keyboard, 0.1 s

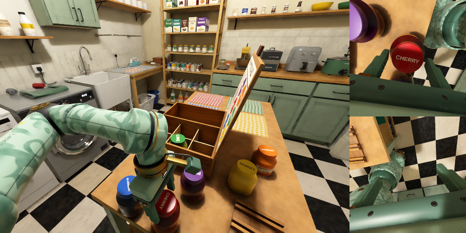R 409 212 -22, -2 100 -5, 91 0 -42, 110. L -29 350 184, 13 99 -5, -43 1 -90, 72. Base. Head 25 30. Camera 449, 0 50 87, 100 0 0

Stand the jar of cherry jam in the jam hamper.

-
